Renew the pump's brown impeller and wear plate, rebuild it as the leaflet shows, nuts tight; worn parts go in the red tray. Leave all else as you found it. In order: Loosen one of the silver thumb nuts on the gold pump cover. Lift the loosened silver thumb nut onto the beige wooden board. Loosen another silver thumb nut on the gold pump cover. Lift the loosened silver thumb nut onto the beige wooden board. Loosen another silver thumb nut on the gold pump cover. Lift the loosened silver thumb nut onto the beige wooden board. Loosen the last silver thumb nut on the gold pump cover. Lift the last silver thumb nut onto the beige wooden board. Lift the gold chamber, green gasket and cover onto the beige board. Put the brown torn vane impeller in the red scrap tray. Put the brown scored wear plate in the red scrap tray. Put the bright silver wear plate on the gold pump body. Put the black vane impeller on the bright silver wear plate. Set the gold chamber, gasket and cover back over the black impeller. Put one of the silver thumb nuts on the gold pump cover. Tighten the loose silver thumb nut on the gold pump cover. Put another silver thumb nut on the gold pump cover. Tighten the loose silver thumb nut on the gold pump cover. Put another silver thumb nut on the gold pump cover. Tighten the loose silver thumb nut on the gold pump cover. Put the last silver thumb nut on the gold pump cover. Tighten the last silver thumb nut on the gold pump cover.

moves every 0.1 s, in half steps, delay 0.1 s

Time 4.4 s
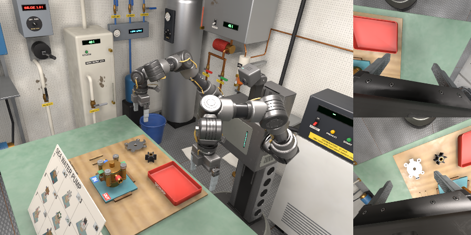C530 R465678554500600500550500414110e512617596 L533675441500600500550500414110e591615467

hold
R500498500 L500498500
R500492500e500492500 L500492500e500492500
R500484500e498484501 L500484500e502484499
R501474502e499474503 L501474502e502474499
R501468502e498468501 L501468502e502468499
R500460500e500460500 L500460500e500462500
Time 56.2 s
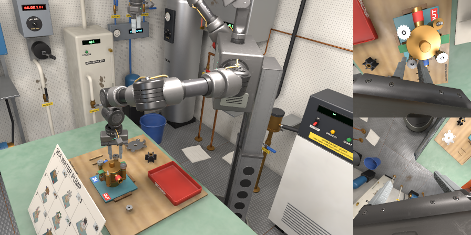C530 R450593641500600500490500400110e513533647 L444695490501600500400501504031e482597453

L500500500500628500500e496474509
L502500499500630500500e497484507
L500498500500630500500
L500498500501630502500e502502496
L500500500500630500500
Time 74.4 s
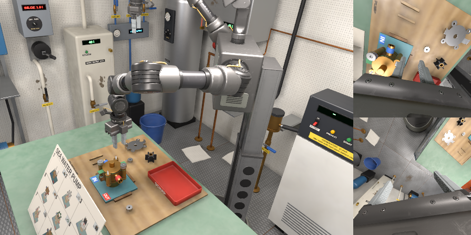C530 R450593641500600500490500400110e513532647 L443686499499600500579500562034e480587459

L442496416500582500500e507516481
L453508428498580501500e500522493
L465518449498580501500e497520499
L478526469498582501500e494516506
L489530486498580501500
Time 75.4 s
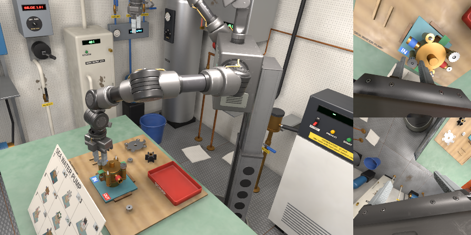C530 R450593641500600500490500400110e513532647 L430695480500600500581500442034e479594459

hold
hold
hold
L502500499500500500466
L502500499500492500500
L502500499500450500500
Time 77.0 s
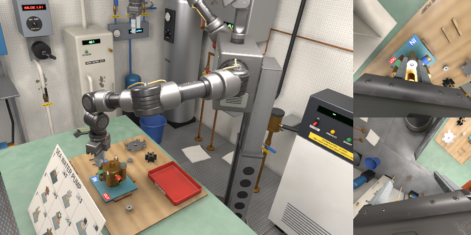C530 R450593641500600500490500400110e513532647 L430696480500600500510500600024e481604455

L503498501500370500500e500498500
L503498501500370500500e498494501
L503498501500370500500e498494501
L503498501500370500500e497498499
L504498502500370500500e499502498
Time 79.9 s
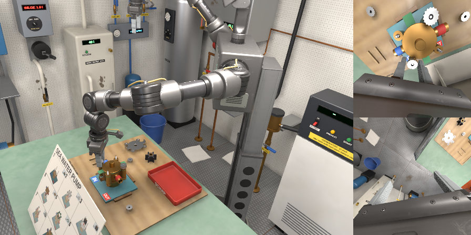C530 R450593641500600500490500400110e513532647 L430695480500600501472501404030e481602456

L500498500500628500500
L500498500500630500500
L501500502500630500500
L501500502500630500500e498490504
L500500500500630500500e501498497
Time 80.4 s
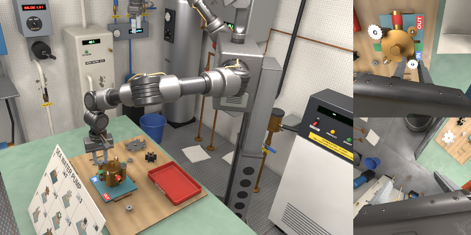C530 R450593641500600500490500400110e513532647 L430695480501600500401501484030e480597458

L502500499500628500500e500504500
L501500497500630500500
L499500498501630502500e500496500
L500500500501630502500e502504496
L501500502500628500500
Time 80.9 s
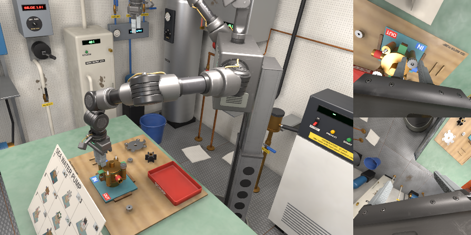C530 R450593641500600500490500400110e513532647 L430695480500600500443500582030e480597458

L500500500498628501500e500502500
L500498500500630500500e500502500
L502500499500628500500e503502493
L500500500500628500500e500502500
L500500500500630500500
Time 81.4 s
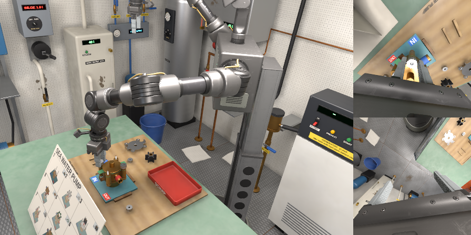C530 R450593641500600500490500400110e513533647 L430695480500600499549501587030e480597457

L501500502500630500500e500496500
L501500502500630500500e503504493
L500498500500630500500
L500498500500614500470
L500498500500530500500
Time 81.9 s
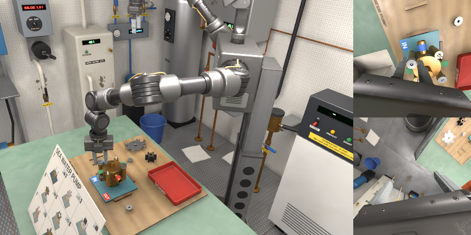C530 R450593641500600500490500400110e513533647 L430695480499600500600501497030e480595458

L500500500500438500500
L503500501502382499500
L503500501502370499500
L503500501500368500500
L503500501500368500500
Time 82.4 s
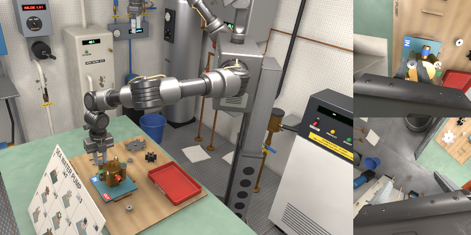C530 R450593641500600500490500400110e513533647 L430695480499600500570501572025e481600456

L503500501500370500500
L503500501500372500500e501514497
L503500501500370500500e500506500
L503500501500370500500e496498500
L503500501500370500500
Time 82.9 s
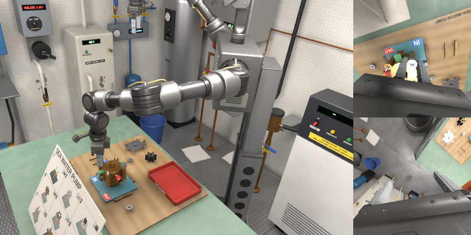C530 R450593641500600500490500400110e513532647 L430695480500600499466501594025e481603456

L503500501500370500500e503500501
L503500501500370500500e498494501
L504500502500372500500
L504500502500370500500e502500499
L504500502500370500500
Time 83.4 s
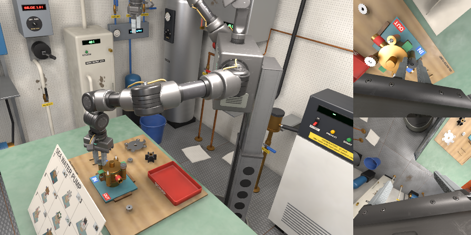C530 R450593641500600500490500400110e513532647 L430695479501600500400501510025e481603456

L501500502500370500500e501496502
L501500502500370500500
L501500502500370500500e500496500
L501500502500370500500
L501500502500370500500e502496499
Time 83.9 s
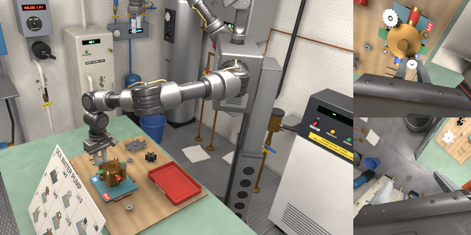C530 R450593641500600500490500400110e513533646 L430695480501600500448501415025e481604455

Re501496506 L501500502500368500500
L501500502500370500500
L501500502500378500500
L501500502500420500500
L501500502500466500500
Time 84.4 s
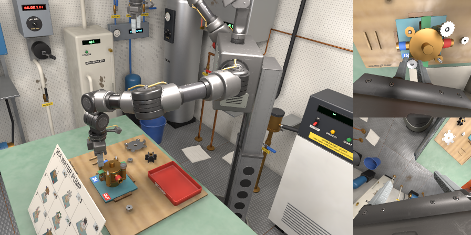C530 R450593641500600500490500400110e513532647 L430695480500600501544501410025e482606454

hold
hold
hold
L501500502500550500510e498484504
L501500502500600500505e494466509
L500500500498628501500
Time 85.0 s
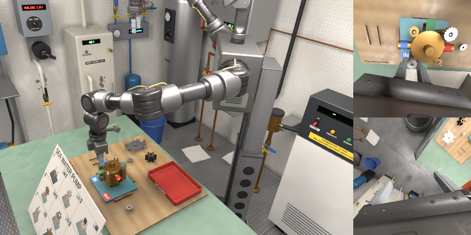C530 R450593641500600500490500400110e513532647 L430695480500600501528501404034e481604455

L500498500500630500500
L502500499500630500500
L500498500500628500500
L500500500500628500500
L500498500500630500500
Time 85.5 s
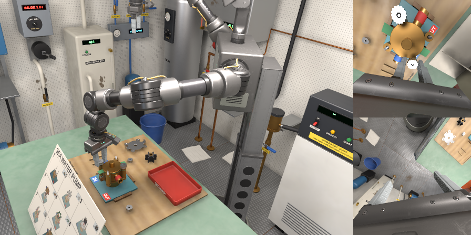C530 R450593641500600500490500400110e513532648 L430695480500600500425500433030e480598457

L502498499500630500500
L500498500500630500500e500490500
L500500500500630500500e500504500
L500502500500628500500
L499500498500628500500e501498497
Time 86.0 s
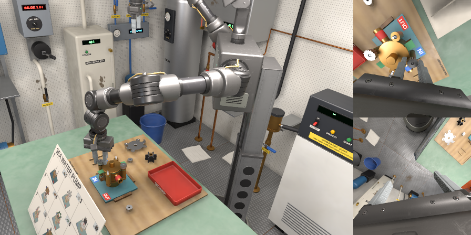C530 R450593641500600500490500400110e513532647 L430695480501600500408501539030e480597458

L500498500500630500500e500502500
L500500500500630500500
L501500502500630500500e500498500
L500500500500630500500e503504493
L500500500500630500500
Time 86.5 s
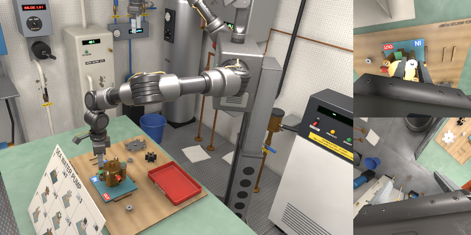C530 R450593641500600500490500400110e513533647 L430695480500600499495501600030e480597458

L500500500500630500500e500500500
L500498500500630500500
L502500499500628500500e503502493
L501500502500630500500e503506493
L500500500500628500500
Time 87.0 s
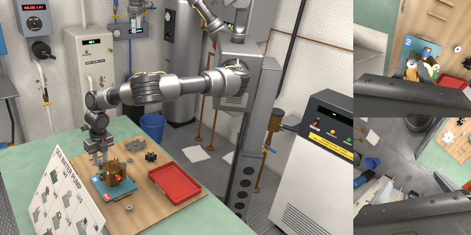C530 R450593641500600500490500400110e513533647 L430695480499600500588501548030e480597457

L500500500500612500470
L500498500500530500500
L500498500500438500500
L502498499502384499500
L502498499502372499500
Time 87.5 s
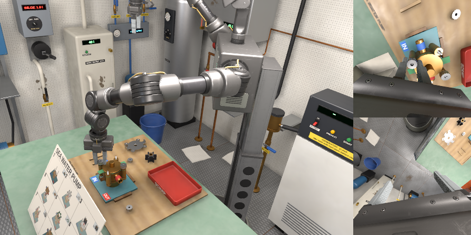C530 R450593641500600500490500400110e513533647 L430695480499600500597501524025e480598457

L503498501500370500500
L503498501500368500500
L503498501500370500500
L503498501500372500500e499510498
L503498501500370500500
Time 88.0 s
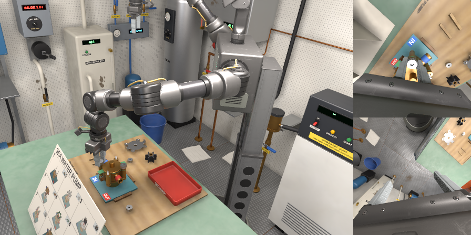C530 R450593641500600500490500400110e513532647 L430695480500600499521501598025e481603455

L503498501500370500500e501500502
L503498501500370500500e498500501
L504498502500372500500e497490502
L504498502500372500500
L504498502500370500500e500500500
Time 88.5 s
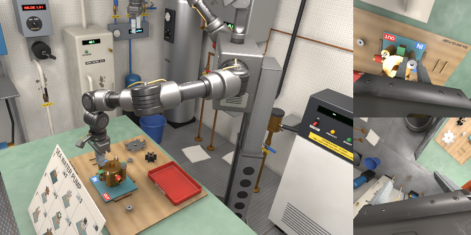C530 R450593641500600500490500400110e513532647 L430695479500600499421501561025e481603456

L504498502500370500500e500498500
L504498502500372500500e500496500
L502498503501372502500e502498496
L502498503501372502500e501500494
L501498502500372500500e500500500
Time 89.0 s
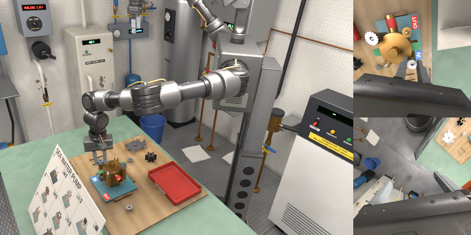C530 R450593641500600500490500400110e513532647 L430695479500600500411500454025e481603455

L501498502500372500500e499506498
L501498502500370500500e499498498
L501498502500372500500
L501498502500370500500e501506497
L501498502500378500500
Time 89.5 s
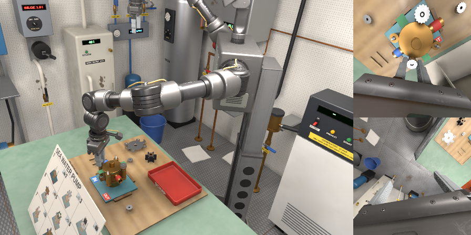C530 R450593641500600500490500400110e513532647 L430695480500600500502500400025e481604455

L501498502500420500500
hold
L500500500500494500500
hold
hold
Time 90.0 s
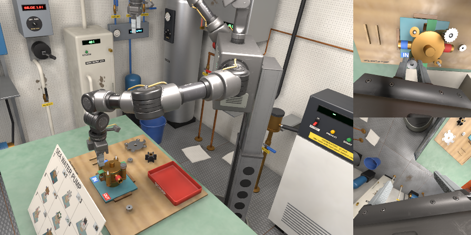C530 R450593641500600500490500400110e513532647 L430695480500600501547500412025e481606455

L500500500500550500510
L500500500500600500505
L501500502500626500500
L501498502500628500500e494472506
L502498499500630500500
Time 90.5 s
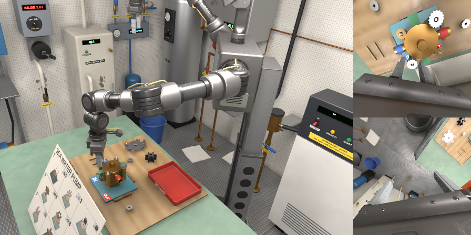C530 R450593641500600500490500400110e513532647 L430695480500600500483500401030e481602456

L502498499500630500500
L500500500500630500500
L500500500500630500500e495476510
L500498500500630500500
L500500500500628500500e500488500
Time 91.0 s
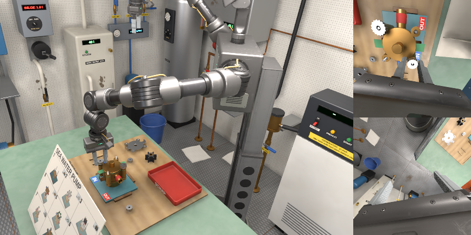C530 R450593641500600500490500400110e513532648 L430695480501600500404501473030e480596458

L500500500500630500500e500502500
L500500500500630500500e501506497
L500498500500628500500
L502500499500628500500e500500500
L500500500500630500500e503504493
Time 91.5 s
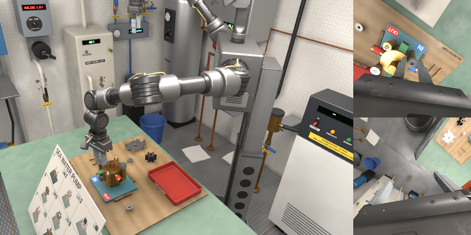C530 R450593641500600500490500400110e513532648 L430695480501600499433501574030e480596458

L500500500500630500500
L500500500500630500500e500500500
L500498500500630500500
L502500499500628500500e503502493
L501500502500628500500
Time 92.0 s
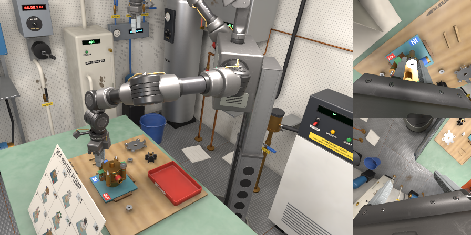C530 R450593641500600500490500400110e513532647 L430695480500600499539501592030e480596458

L500500500500630500500e502500496
L500498500500630500500e500504500
L500500500500630500500
L500500500502612499470
L501500502500530500500
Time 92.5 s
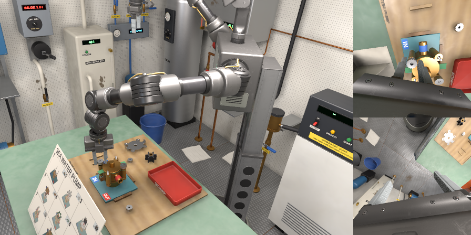C530 R450593641500600500490500400110e513532648 L430695480499600500600501506030e480595458

L500498500500438500500
L503498501500384500500
L503498501500370500500
L503498501500370500500
L503498501500368500500
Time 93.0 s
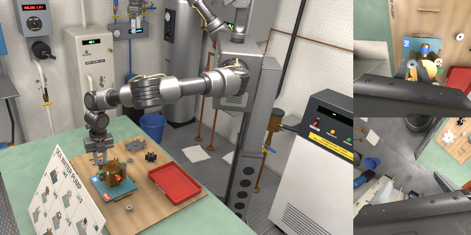C530 R450593641500600500490500400110e513532648 L430695480500600500577501563025e481600456

L503498501500372500500
L503498501500370500500e501512497
L503498501500370500500
L503498501500370500500e500500500
L503498501500370500500e498494501
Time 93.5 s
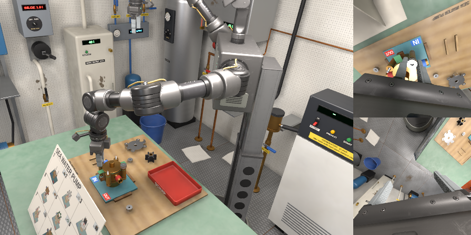C530 R450593641500600500490500400110e513533647 L430695480500600499476501597025e481603455

L503498501500370500500e498492501
L503498501500372500500
L503498501500370500500e502500499
L503498501500370500500e500494500
L503498501500370500500
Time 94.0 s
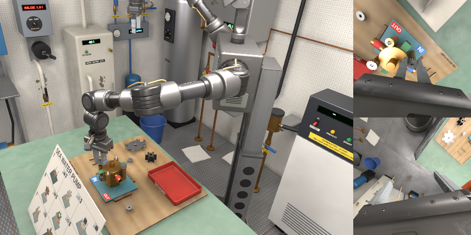C530 R450593641500600500490500400110e513533647 L430695480501600500402501521025e481603456

L503498501500370500500e502496499
L503498501500370500500
L503498501500372500500e502496499
L503498501500370500500
L503498501500370500500e501498497
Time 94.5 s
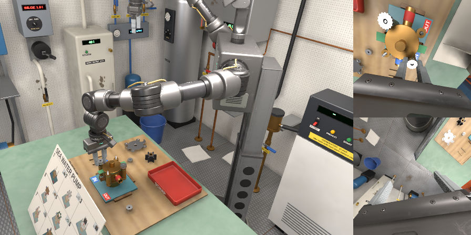C530 R450593641500600500490500400110e513532647 L430695480500600500439500420025e481603455

L503498501500372500500
L501498502500372500500e502504499
L501498502500380500500
L503498501500420500500
L503498501500466500500
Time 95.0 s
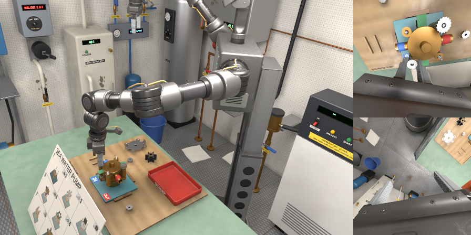C530 R450593641500600500490500400110e513533647 L430695480500600500540500409025e481605454

hold
hold
hold
L501498502500550500510
L501498502500600500506
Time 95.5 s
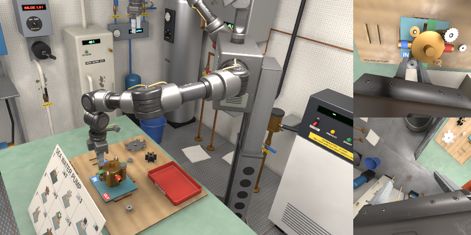C530 R450593641500600500490500400110e513533647 L430695480500600500538500407026e481605454

L501498502500628500500
L501498502500630500500e494474506
L500500500500630500500
L500500500500628500500
L502500499500630500500
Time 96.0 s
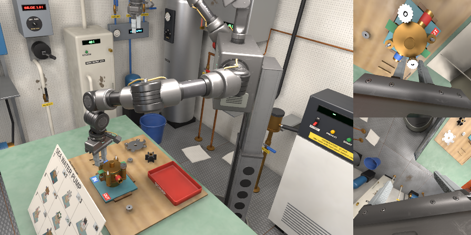C530 R450593641500600500490500400110e513533647 L430695480500600501434501425031e480600456

L502498499500630500500e496474509
L500498500500628500500
L500498500500630500500e497490507
L500500500500630500500e501500497
L500500500500630500500e501504494
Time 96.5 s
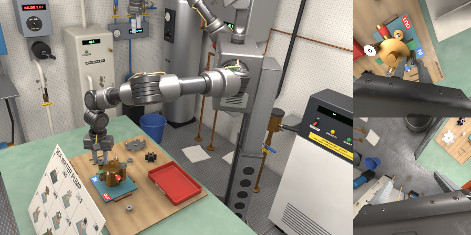C530 R450593641500600500490500400110e513533647 L430694480501600500404501528031e480596458

L500500500500630500500
L499500498500630500500e501496497
L500500500501628502500e502502496
L500500500500628500500e501502497
L500500500500628500500e501502497
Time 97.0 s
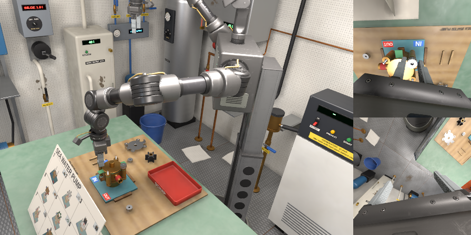C530 R450593641500600500490500400110e513533647 L430695480500600500483500599031e480596457

L500500500500630500500
L500500500500628500500e503500493
L500498500500630500500e503502493
L502500499500630500500
L500500500500630500500e500500500
